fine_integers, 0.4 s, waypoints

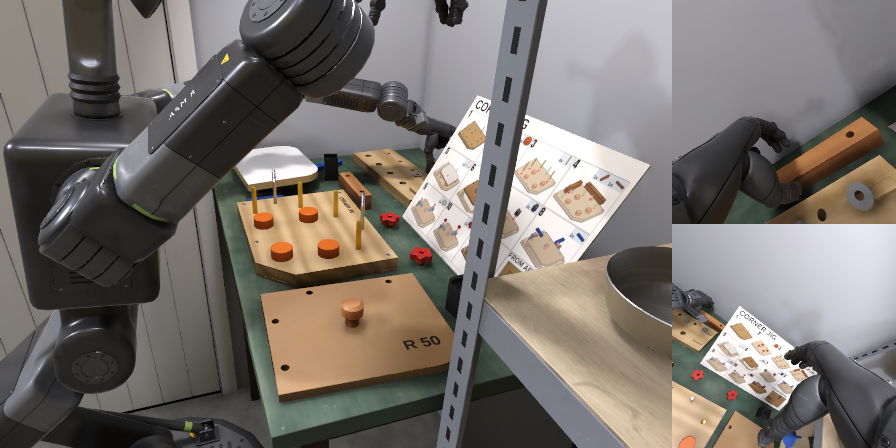R 492 -77 433, 0 0 -100, 100 0 0, 96, tips 15 -12 123, 21 106 124, 4 106 125, -13 107 122, -28 104 102. L 779 252 61, 26 0 -97, -97 -2 -26, 51, tips 15 -14 124, 24 -80 125, 6 -80 125, -10 -40 66, -21 -39 59. Base. Camera 159 -761 492, 27 84 -47, 95 -30 1
49198,-7667,43334,-22212,-22196,12,9600,1496,-1206,12306,2110,10567,12423,395,10634,12532,-1254,10670,12162,-2815,10437,10222,77878,25193,6115,-20990,20677,-2778,5108,1493,-1376,12446,2426,-7976,12526,602,-7992,12548,-975,-3988,6574,-2103,-3896,5949,0,0,0

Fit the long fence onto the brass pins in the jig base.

49201,-7680,43320,-22202,-22189,14,9600,1492,-1200,12307,2112,10562,12425,393,10631,12533,-1256,10665,12164,-2816,10434,10224,77735,25004,3605,-20995,20678,-2769,4121,1499,-2016,12449,2378,-7321,12529,601,-7331,12548,-980,-3979,6573,-2072,-3901,5954,5,1,0
